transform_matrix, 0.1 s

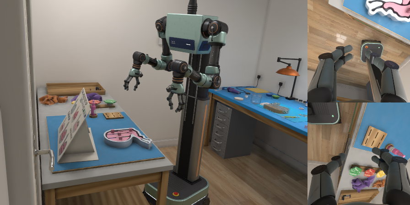R 329 -262 209, 20 -7 -98, 98 5 19, 64, tips 0 -41 146, 12 40 147, -12 40 147. L 444 281 233, 0 0 -100, 0 -100 0, 30, tips 0 24 146, 12 -23 147, -12 -23 147. Base. Camera 1546 1242 691, -67 -69 -29, -73 68 8
right matrix: -0.037 0.980 0.198 0.329 0.997 0.051 -0.066 -0.262 -0.074 0.195 -0.978 0.209; gripper: 0.064; thumb: 0.000 -0.041 0.146; index: 0.012 0.040 0.147; middle: -0.012 0.040 0.147
left matrix: 1.000 0.000 -0.001 0.444 0.000 -1.000 -0.001 0.281 -0.001 0.001 -1.000 0.233; gripper: 0.030; thumb: 0.000 0.024 0.146; index: 0.012 -0.023 0.147; middle: -0.012 -0.023 0.147
base: 0.000 0.000 0.000

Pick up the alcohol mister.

right matrix: -0.037 0.980 0.197 0.328 0.997 0.051 -0.065 -0.262 -0.074 0.194 -0.978 0.190; thumb: 0.000 -0.042 0.146
left matrix: 1.000 0.000 -0.002 0.444 0.000 -1.000 -0.001 0.280 -0.002 0.001 -1.000 0.214; thumb: 0.000 0.025 0.146
